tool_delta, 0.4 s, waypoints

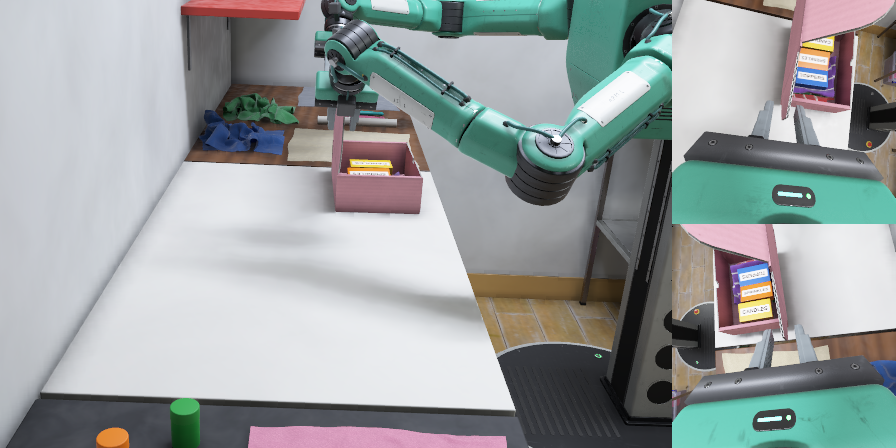R 18 367 1778, 0 78 -62, -100 -3 -4, 30. L 27 368 1413, -4 78 62, 100 3 3, 30. Base. Camera 570, 2 38 93, 100 -4 0

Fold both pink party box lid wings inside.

R501500531500499500500 L499500531500499499500 B500500500
